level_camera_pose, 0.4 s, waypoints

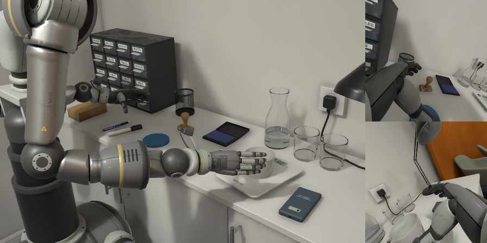R 132 530 933, 55 34 76, 83 -16 -53, 81, tips 13 -27 93, 17 105 94, 3 106 95, -11 106 92, -25 101 75. L -183 517 1303, 78 44 -45, -54 9 -84, 81, tips 13 27 93, 17 -105 94, 3 -106 95, -11 -106 92, -24 -100 76. Camera 658, -2 41 91, 100 5 0
R533632483555534576583484447081t500500500i500500500m500500500r500500500l500500500 L454629576578544455446509416081t500500500i500500500m500500500r500500500l500500500

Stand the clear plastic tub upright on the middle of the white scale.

done
